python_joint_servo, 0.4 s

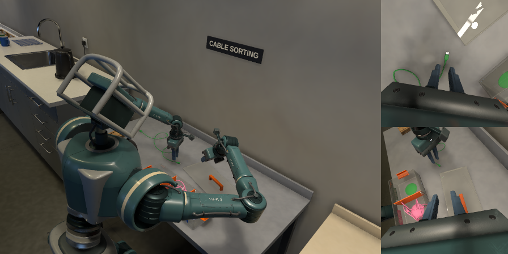R joints 79 37 -75 95 -84 61 -23, 520 -34 173, 16 63 -76, 97 -24 1, 30. L joints 100 30 -125 76 -72 64 -27, 549 211 40, 0 -1 -100, -91 -41 0, 21. Torso joints 358. Base. Camera -323 -706 917, 64 60 -48, 71 -70 7
right.servo_j([1.377, 0.651, -1.311, 1.664, -1.463, 1.058, -0.395])
right.gripper.move(0.030)
left.servo_j([1.753, 0.524, -2.176, 1.322, -1.257, 1.115, -0.476])
left.gripper.move(0.021)
torso.move(0.358)
base.move(0.000, 0.000, 0.000)

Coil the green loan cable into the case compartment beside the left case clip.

right.servo_j([1.377, 0.650, -1.311, 1.663, -1.462, 1.059, -0.396])
left.servo_j([1.697, 0.513, -2.186, 1.298, -1.279, 1.067, -0.477])
